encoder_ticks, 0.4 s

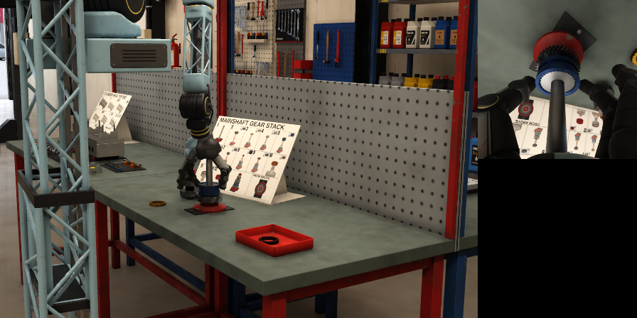R joints -44 68 -5 126 -6 -33 -81, 452 320 95, 25 21 -94, -64 77 0, 70, tips 0 -47 175, 30 95 176, 0 46 178, -30 95 176. Torso joints 872. Camera -356 -1657 544, 41 89 -17, 91 -42 1
1547,2816,1995,3481,1978,1672,1127,70,0,-47,175,30,95,176,0,46,178,-30,95,176,872

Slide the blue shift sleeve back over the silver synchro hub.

1548,2710,1993,3543,1967,1717,1129,85,0,-54,176,30,112,166,0,53,178,-30,114,165,872
